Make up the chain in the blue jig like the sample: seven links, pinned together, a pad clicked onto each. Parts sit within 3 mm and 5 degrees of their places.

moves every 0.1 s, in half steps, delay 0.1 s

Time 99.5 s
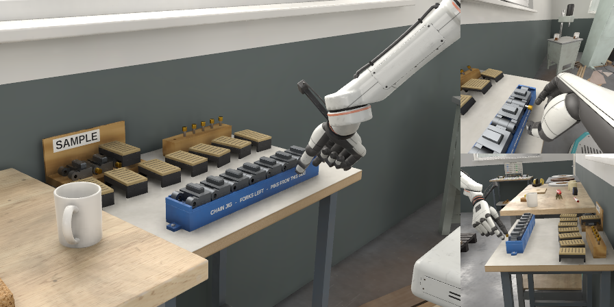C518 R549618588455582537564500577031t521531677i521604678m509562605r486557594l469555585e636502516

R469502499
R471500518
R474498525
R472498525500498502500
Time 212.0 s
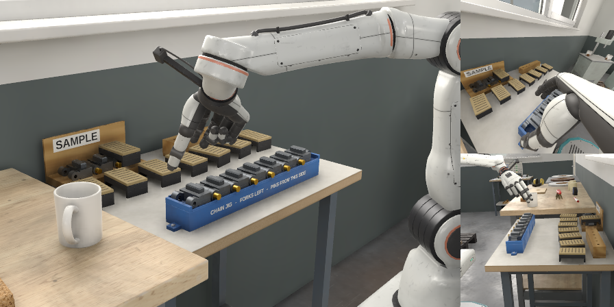C518 R476593536462591518528493596112t521500677i533632678m509635678r486557594l470556584e598532505

R387528559501442476500t500501500m500499500r501500500
R382530560503442478500t500502500m500498500r500500499
R384530560503444478500t500499500m500498500r500500501
R389528557502446480500r499500500
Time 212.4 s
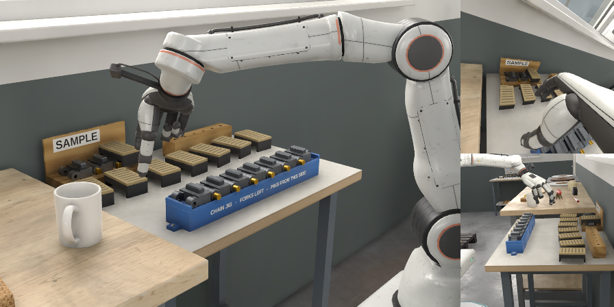C518 R452600548478597504483492598107t521503677i533631678m509632678r486557594l470556584e580536508

R391526556502448482500
R401528550502452484500
R410532544502458484500
R440536530502472492500
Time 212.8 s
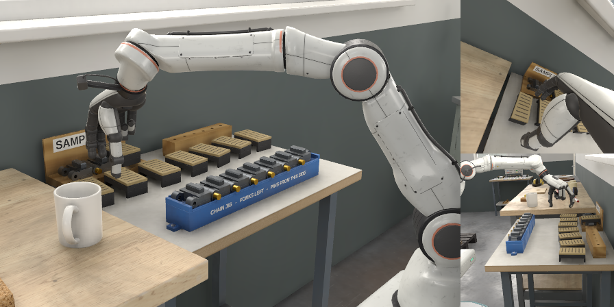C518 R429607558495600499446498584108t521502677i533631678m509631678r485557594l470556584e557548516

R472540514500486500500
R495524505
hold
hold
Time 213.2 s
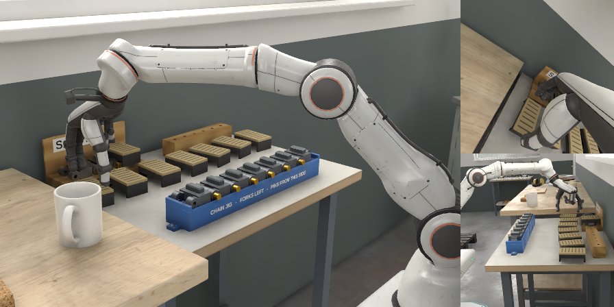C518 R421615563501600499435501576108t521502677i533631678m509631678r485557594l470556584e547556520

hold
R502498500500500500500
hold
R502504500
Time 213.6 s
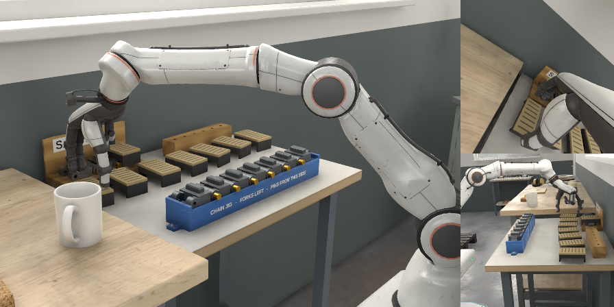C518 R421615563500600499435501576108t521502677i533631678m509631678r485557594l470556584e548556520

R504518499
R504532499502500498500
R504534499
R504528499500500500500
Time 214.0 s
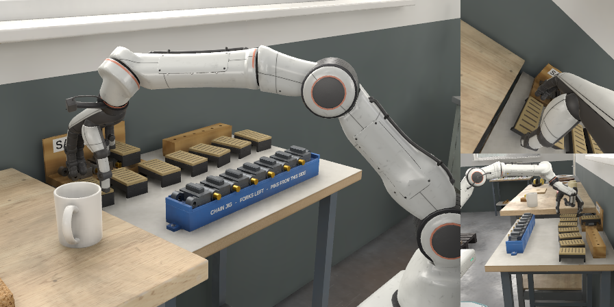C518 R421619563500600500435501576108t521502677i533631678m509631678r485557594l470556584e548556519

R504512501
hold
hold
Rt500503500i500497500m500496500
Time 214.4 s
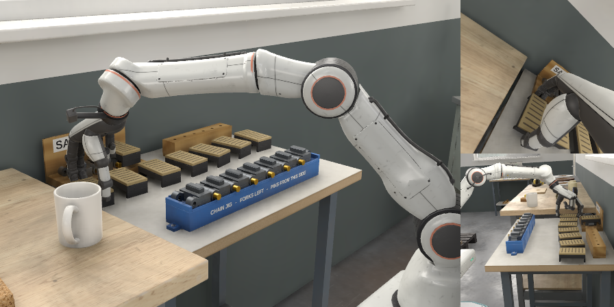C518 R421623562500600500435501576108t521502677i533631678m509631678r485557594l470556584e548556519

Rm500495500
Rt500503500i500497500m500495500
Rt500503500i500497500m501500500
Rt500503500i500497500m500501500
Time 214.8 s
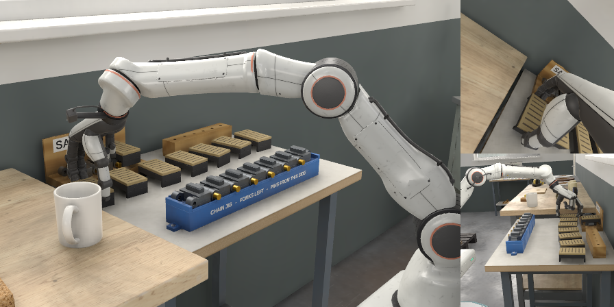C518 R421623563500600500435501576101t521505677i533628678m509627678r485557594l470556584e548556519

Rt500498500i500496500
Rt500502500i500499500m500498500
Rt501516500i500494500m500492499r500500497l500500498
Rt502529499i500489500m500486498r500500496l501500496
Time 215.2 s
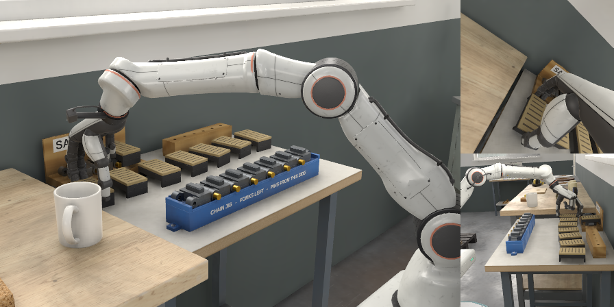C518 R421623562500600500435501576100t521505677i533626678m509627678r485557594l470556584e548556519

Rt502532498i499485500m500485498r500500496l501501496
Rt501533498i499483500m500483498r500500496l501501496
Rr500501496l501501497
Rr500501496l501501497
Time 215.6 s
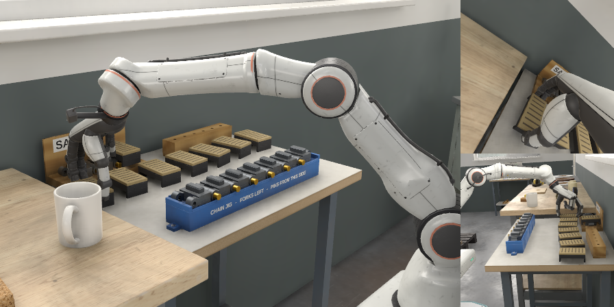C518 R421623563500600500435501576096t521508677i534625678m509625678r486557588l470557579e548556519

Rt502533497r500501496l500501497
hold
Rr500501496l500501497
hold
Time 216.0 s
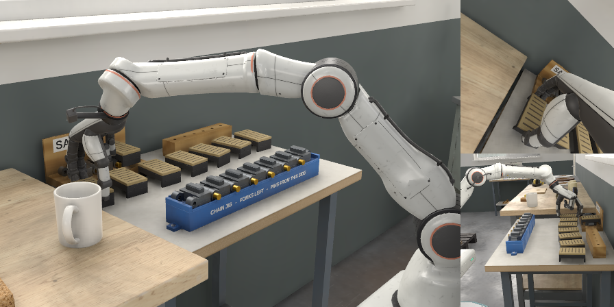C518 R421623563500600500435501576096t521508677i534625678m509625678r486558584l469558576e548556519

Rr500501497l500501497
R504494499
Rr499502498
hold
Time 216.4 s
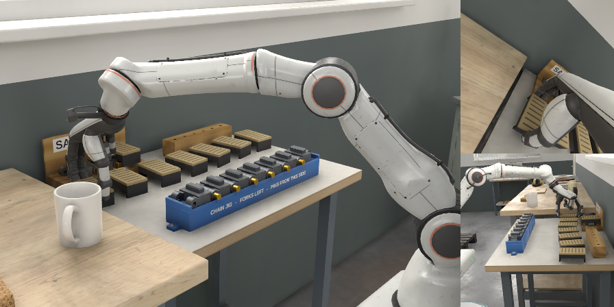C518 R422623562500600500435501576096t521508677i534625678m509625678r486559580l469559572e548555519

hold
R504474501
R509450498
R536430487500498500500
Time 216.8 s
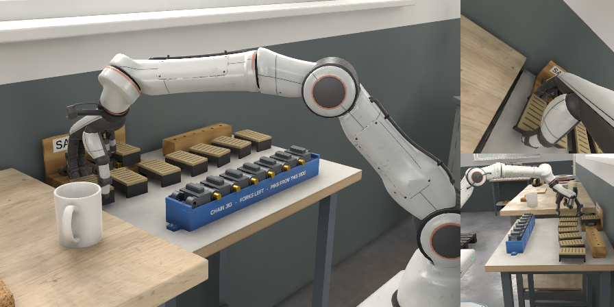C518 R422620562500600500435501576096t521508677i534625678m509625678r485560580l469559572e548555519

R565428475500496500500
R591436467500494500500
R607456462500494500500
R614464458500494500500
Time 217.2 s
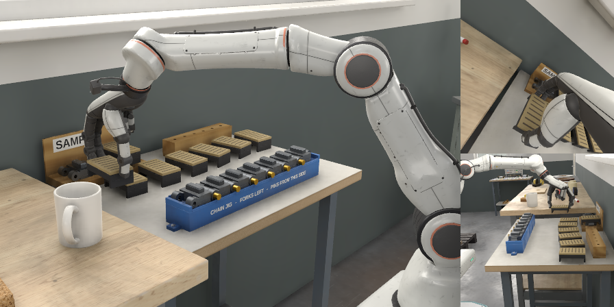C518 R440606555499600500432499573096t521508677i534625678m509625678r485560580l469559572e568541514

R612464457498492498500
R614464458498492498500
R614464458498494498500
R612466459499494496500
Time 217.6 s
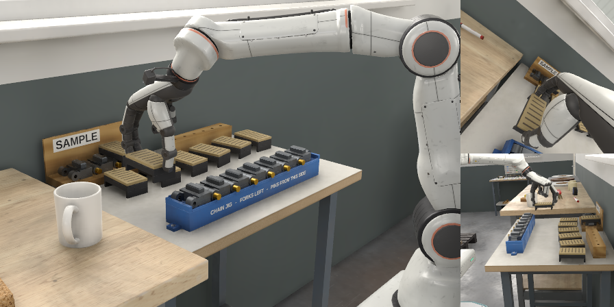C518 R464599546498600500428498570096t521508677i534625678m509625678r485560580l469559572e594533509

R605474462499494496500
R585496470499494496500
R558520480
R529538490
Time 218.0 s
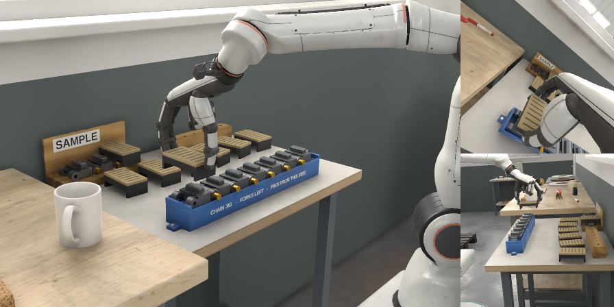C518 R481597540499600501426498567096t521508677i534625678m509625678r485560580l469559572e611532506

R511540496
R502526500
hold
hold
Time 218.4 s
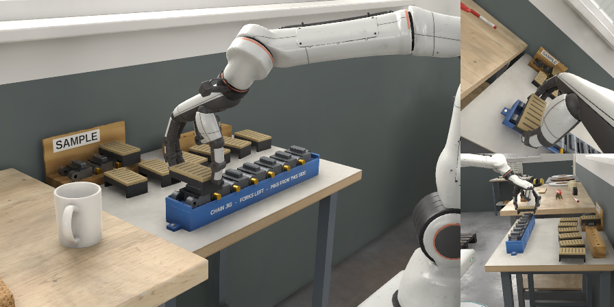C518 R483604539500600500426500567096t521508677i534625678m509625678r485560580l469559572e613532506

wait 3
R500500500
hold
hold
R502498502
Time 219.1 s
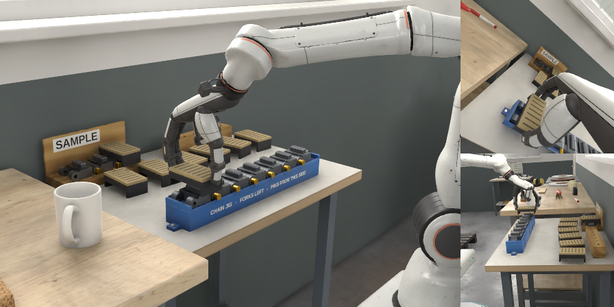C518 R483604539500600500426500567096t521508677i534625678m509625678r485560580l469559572e613532506

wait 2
R502510502498498502500
R501522504496498501500
R503528505
R502522500
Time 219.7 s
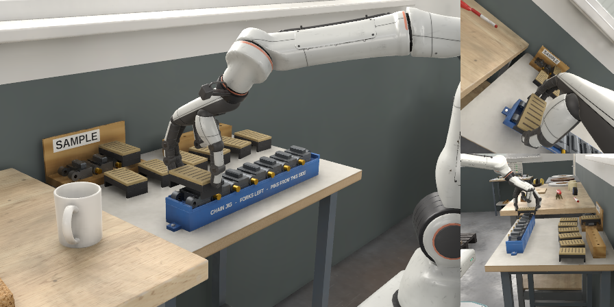C518 R483607539500600498425501566096t521508677i534625678m509625678r485560580l469559572e612532506

R502512498
hold
hold
R502498500t502525499i499488500m499487499
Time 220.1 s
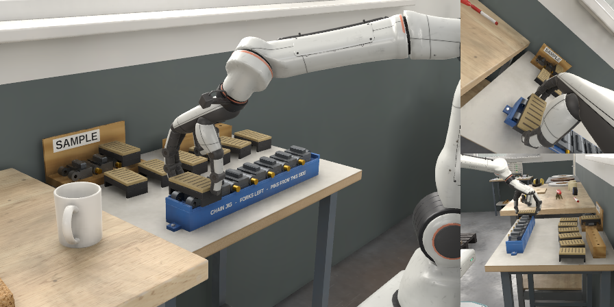C518 R483610539500600498425501566096t521508677i534625678m509625678r485560580l469559572e612532506

Rt501508500i500496500m500496500
Rt500499500i500501500m500501500
Ri500501500m500501500
Rt500499500i500502500m500502500
Rt500498500i500502500m500502500
Rt500495500i500505500m500505500r500499502l500499502
Rt500495500r501496504
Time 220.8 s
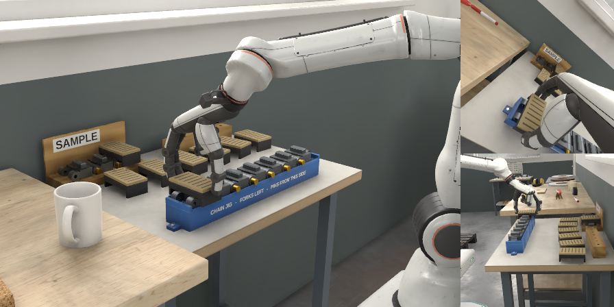C518 R483610539500600498425501566103t522504677i534629678m509629678r485560580l469559572e612532506

Rt500497500i500502500r500498508l501497507
Rl501499504
R502496500r500500504l501498507
R502480500r500500503l501499506
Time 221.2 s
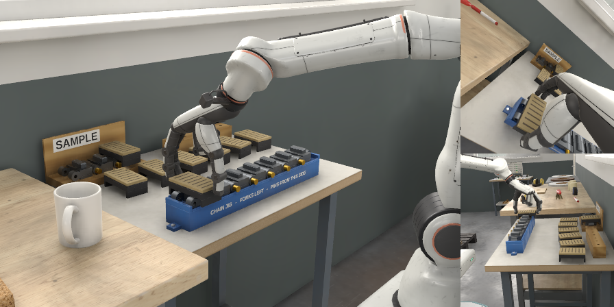C518 R483610539500600498425501566110t521500677i534632678m509632678r486558587l469557578e612532506

R502462500t500502500i500498500m500497500r500500506l501499506
R502468500t500508500i500492500m500492500r500500505l501500503
R502486500502500500500t500511500i500489500m500488500
Rt500511500i500489500m500488500
